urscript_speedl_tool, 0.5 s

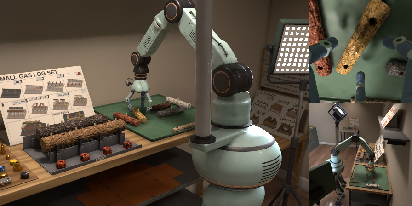R -56 578 1761, 0 100 -1, 95 0 32, 86, tips 0 -51 146, 44 25 147, -44 26 146. Base. Camera 636, 1 30 95, 100 -3 0

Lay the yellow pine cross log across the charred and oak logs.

speedl(in_tool([0.001, 0.002, 0.013, 0.00, 0.00, -0.03]), a=5)
rq_move(129)
set_thumb([0.000, 0.016, 0.000])
set_index([-0.014, -0.008, 0.000])
set_middle([0.008, -0.006, 0.000])
set_base([0.000, 0.000, 0.000])
